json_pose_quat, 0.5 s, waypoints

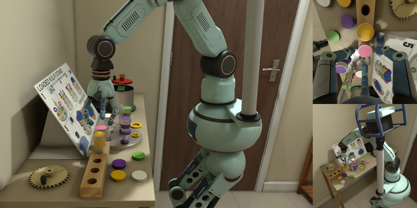R 448 228 940, 0 0 -100, 87 -49 0, 55, tips 0 -35 146, 31 18 146, -30 17 146. Base. Camera 349 1044 1292, -10 -94 -33, -99 9 7
{"arm": {"position": [0.448, 0.228, 0.940], "rotation": [0.003, -0.864, -0.504, 0.000], "gripper": 0.055, "thumb": [0.000, -0.035, 0.146], "index": [0.031, 0.018, 0.146], "middle": [-0.030, 0.017, 0.146]}, "base": [0.000, 0.000, 0.000]}

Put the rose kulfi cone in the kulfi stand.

{"arm": {"position": [0.451, 0.229, 0.904], "rotation": [0.003, -0.864, -0.504, -0.001], "thumb": [0.000, -0.036, 0.146], "index": [0.030, 0.018, 0.146], "middle": [-0.031, 0.018, 0.146]}}
